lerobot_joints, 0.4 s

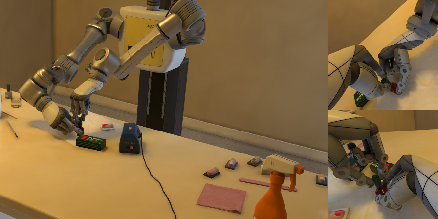R joints 59 8 -21 53 82 -68 5, 732 101 23, -50 63 -59, 79 62 0, 8, tips 16 34 134, 17 68 135, 7 48 68, -11 47 60. L joints 106 45 -124 103 48 -39 103, 732 102 67, 4 1 -100, -99 12 -4, 2, tips 16 -38 134, 18 -63 136, 7 -49 68, -11 -46 60. Torso joints 581. Camera 1949 1025 637, -85 -41 -32, -46 88 8
{"right_j1.pos": 58.8, "right_j2.pos": 7.9, "right_j3.pos": -20.8, "right_j4.pos": 53.1, "right_j5.pos": 82.4, "right_j6.pos": -68.4, "right_j7.pos": 5.1, "right_grip.pos": 8, "right_thumb_x.pos": 15.9, "right_thumb_y.pos": 34.3, "right_thumb_z.pos": 133.7, "right_index_x.pos": 16.6, "right_index_y.pos": 68.1, "right_index_z.pos": 134.7, "right_middle_x.pos": 7.0, "right_middle_y.pos": 48.5, "right_middle_z.pos": 67.8, "right_ring_x.pos": -10.9, "right_ring_y.pos": 47.0, "right_ring_z.pos": 60.3, "left_j1.pos": 105.9, "left_j2.pos": 44.6, "left_j3.pos": -124.4, "left_j4.pos": 103.2, "left_j5.pos": 47.5, "left_j6.pos": -38.7, "left_j7.pos": 103.4, "left_grip.pos": 2, "left_thumb_x.pos": 16.4, "left_thumb_y.pos": -37.6, "left_thumb_z.pos": 133.8, "left_index_x.pos": 17.5, "left_index_y.pos": -63.2, "left_index_z.pos": 135.5, "left_middle_x.pos": 6.7, "left_middle_y.pos": -48.6, "left_middle_z.pos": 68.1, "left_ring_x.pos": -11.0, "left_ring_y.pos": -46.2, "left_ring_z.pos": 60.4, "t1.pos": 580.6}

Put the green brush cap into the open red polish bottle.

{"right_j1.pos": 59.6, "right_j2.pos": 7.7, "right_j3.pos": -20.7, "right_j4.pos": 51.5, "right_j5.pos": 82.9, "right_j6.pos": -68.8, "right_j7.pos": 4.1, "right_grip.pos": 0, "right_thumb_x.pos": 15.9, "right_thumb_y.pos": 50.4, "right_thumb_z.pos": 128.7, "right_index_x.pos": 18.9, "right_index_y.pos": 53.5, "right_index_z.pos": 130.2, "right_middle_x.pos": 6.9, "right_middle_y.pos": 48.5, "right_middle_z.pos": 67.8, "right_ring_x.pos": -10.9, "right_ring_y.pos": 47.1, "right_ring_z.pos": 60.3, "left_j1.pos": 110.6, "left_j2.pos": 41.0, "left_j3.pos": -143.5, "left_j4.pos": 89.0, "left_j5.pos": 44.8, "left_j6.pos": 15.8, "left_j7.pos": 71.5, "left_grip.pos": 0, "left_thumb_x.pos": 18.1, "left_thumb_y.pos": -53.8, "left_thumb_z.pos": 128.3, "left_index_x.pos": 20.4, "left_index_y.pos": -46.1, "left_index_z.pos": 129.6, "left_middle_x.pos": 6.6, "left_middle_y.pos": -48.6, "left_middle_z.pos": 67.9, "left_ring_x.pos": -11.0, "left_ring_y.pos": -45.4, "left_ring_z.pos": 61.0, "t1.pos": 579.7}
